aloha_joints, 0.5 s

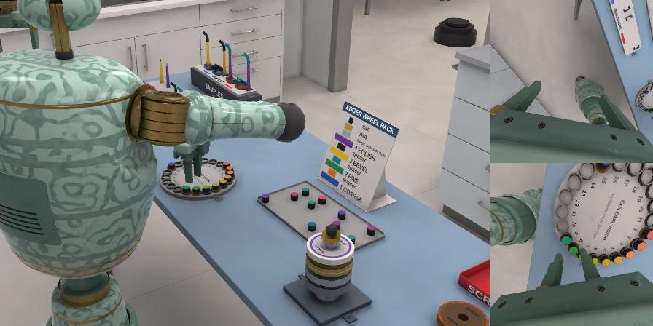R joints 77 38 -92 123 104 -104 32, 349 -126 71, 0 1 -100, 100 -6 0, 32. L joints 156 74 -134 95 153 -131 77, 394 484 336, 0 0 -100, 23 -97 0, 110. Torso joints 386. Base. Camera -941 -879 911, 80 37 -47, 42 -91 0
[2.718, 1.293, -2.345, 1.658, 2.672, -2.281, 1.352, 1.00, 1.350, 0.669, -1.612, 2.153, 1.815, -1.819, 0.563, 0.29, 0.386, 0.000, 0.000, 0.000]

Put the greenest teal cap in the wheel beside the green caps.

[2.718, 1.292, -2.345, 1.658, 2.673, -2.281, 1.353, 1.00, 1.341, 1.018, -1.516, 2.132, 1.878, -1.783, 0.070, 0.29, 0.386, 0.000, 0.000, 0.000]
